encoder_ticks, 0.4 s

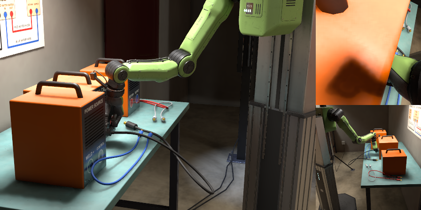R joints 26 11 69 -94 148, 565 -291 61, 54 13 -83, -70 -47 -54, 20, tips 2 30 122, 24 64 126, 5 65 126, -10 43 55. Torso joints 881. Base. Camera 1432 1017 588, -63 -73 -27, -76 65 1
2345,2173,2831,979,3730,20,2,30,122,24,64,126,5,65,126,-10,43,55,881,0,0,2048

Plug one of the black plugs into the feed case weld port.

2352,2180,2832,985,3731,5,19,66,108,21,43,118,5,46,116,-10,43,55,882,0,0,2048
